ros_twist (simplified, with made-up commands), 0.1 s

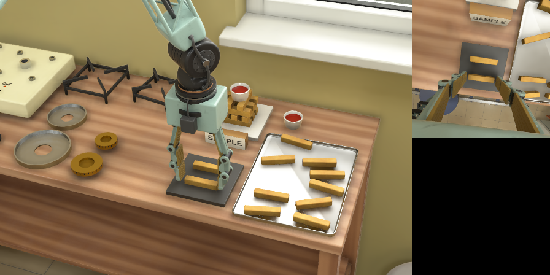R 473 529 47, 0 0 -100, 100 0 0, 93. Base. Camera 960 -603 1131, -30 73 -62, 94 35 -4

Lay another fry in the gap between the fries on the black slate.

twist: {linear: {x: 0.014, y: -0.006, z: 0.046}, angular: {x: 0.00, y: 0.00, z: 0.00}}
gripper: {position: 0.094}
cmd_vel: {linear: {x: 0.000, y: 0.000}, angular: {z: 0.00}}
